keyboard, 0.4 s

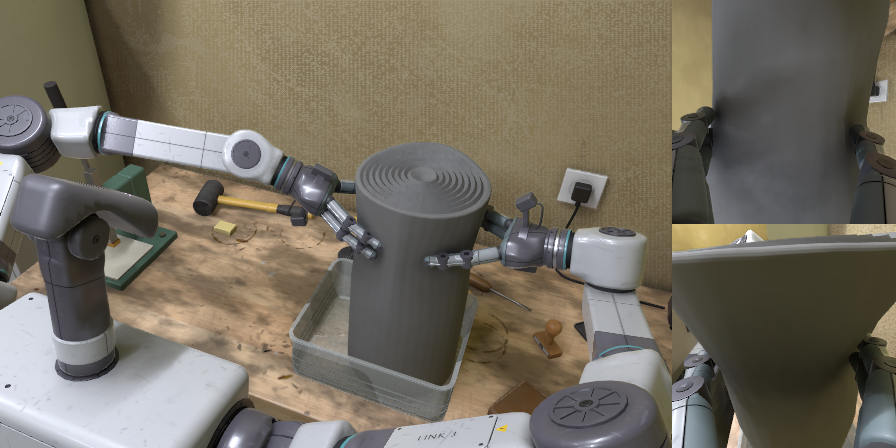R 188 546 693, -87 20 45, 46 1 89, 126, tips 0 -75 146, 12 74 147, -12 74 147. L 79 548 731, 90 38 -20, 22 0 98, 126, tips 0 75 145, 12 -74 146, -12 -74 147. Camera 895, 1 61 80, 100 -2 0

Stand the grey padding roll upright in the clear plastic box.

R> f19 x9 L> f19 s1 x8 thumb 0 1 -1
